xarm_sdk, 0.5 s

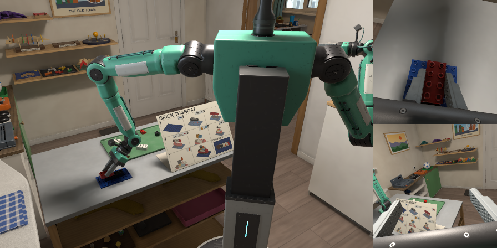R 429 -290 1395, 34 94 -7, 94 -34 -2, 110. L 43 675 851, -48 54 -69, 75 66 0, 30. Base. Camera -1009 79 1700, 87 16 -46, 18 -98 -1
right.set_servo_cartesian([428.6, -289.5, 1395.4, -162.1, -85.7, 52.0])
right.set_gripper_position(850)
left.set_servo_cartesian([42.9, 675.5, 850.7, -179.7, -46.2, 131.2])
left.set_gripper_position(233)
base.move(0.0, 0.0, 0.0)

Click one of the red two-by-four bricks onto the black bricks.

right.set_servo_cartesian([428.6, -289.1, 1395.7, -162.6, -85.8, 52.5])
left.set_servo_cartesian([42.9, 675.5, 850.8, -179.6, -46.3, 131.1])
left.set_gripper_position(156)
base.move(0.0, -0.1, 0.0)
